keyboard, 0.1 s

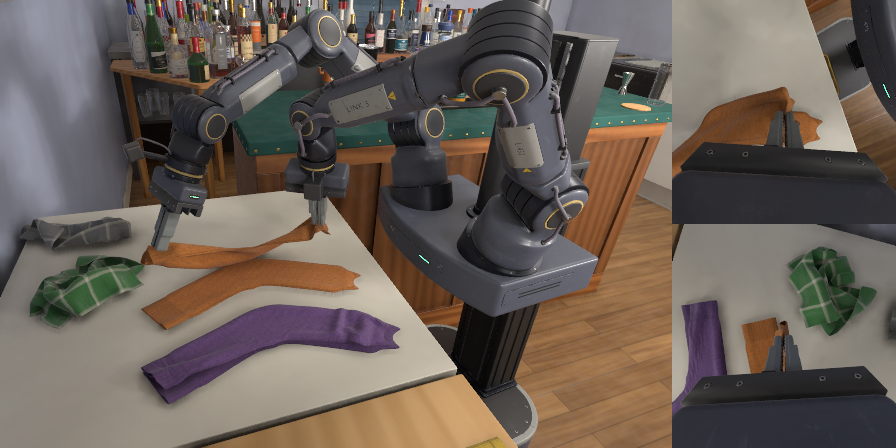R -287 412 644, -33 90 -29, -67 0 74, 3. L -17 413 757, 3 98 21, 99 0 -17, 3. Base. Camera 1301, 2 49 87, 100 -4 0

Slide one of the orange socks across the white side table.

R> d2 f6 s5 L> d2 f6 s6 x3
